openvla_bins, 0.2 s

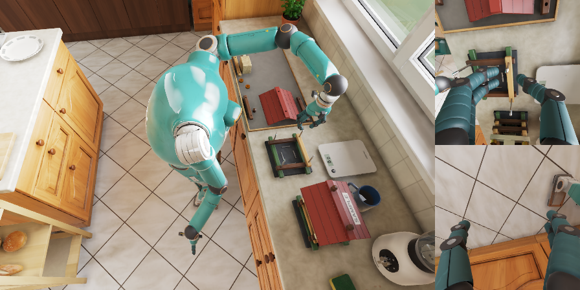R -127 550 1360, 1 50 87, 9 -86 50, 126, tips 0 -75 146, 12 74 147, -12 74 147. L 379 -83 989, -9 50 86, 100 4 8, 29, tips 0 24 145, 12 -23 146, -12 -22 147. Base. Camera 1866, 0 -50 -86

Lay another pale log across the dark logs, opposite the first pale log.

128 128 128 128 128 128 255 128 128 128 128 128 128 128 128 128 124 84 137 129 138 147 58 128 128 128 128 128 128 128 128 128 128 128 128
